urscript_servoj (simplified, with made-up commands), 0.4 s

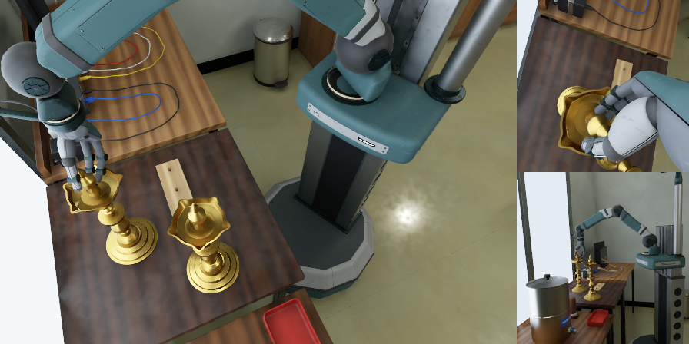R joints 28 39 77 64 118, 607 -260 301, 49 34 -80, -66 -45 -60, 36, tips 15 21 124, 21 72 126, 4 73 126. Torso joints 697. Base. Camera 670 217 855, -43 -35 -83, -64 77 1
servoj([0.4810, 0.6822, 1.3502, 1.1136, 2.0607])
rq_move(159)
set_thumb([0.015, 0.021, 0.124])
set_index([0.021, 0.072, 0.126])
set_middle([0.004, 0.073, 0.126])
set_torso([0.697])
set_base([0.000, 0.000, 0.0000])

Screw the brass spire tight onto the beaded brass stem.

servoj([0.5019, 0.7825, 1.1750, 1.1849, 1.1052])
rq_move(157)
set_index([0.021, 0.073, 0.126])
